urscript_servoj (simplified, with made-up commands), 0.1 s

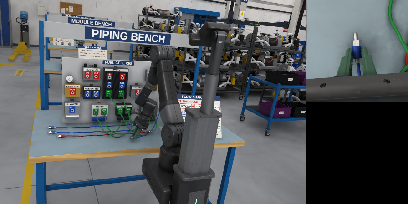R joints -10 38 104 36 42 -116, 432 97 32, -4 39 -92, 99 13 1, 15. Torso joints 489. Base. Camera -1044 588 753, 89 -35 -30, -34 -94 11
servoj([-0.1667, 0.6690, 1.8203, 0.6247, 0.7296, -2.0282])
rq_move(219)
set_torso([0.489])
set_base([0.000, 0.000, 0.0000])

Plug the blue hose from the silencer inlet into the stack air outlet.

servoj([-0.1843, 0.5419, 1.8822, 0.6124, 0.7242, -1.8637])
rq_move(254)
set_base([0.000, 0.000, 0.0001])
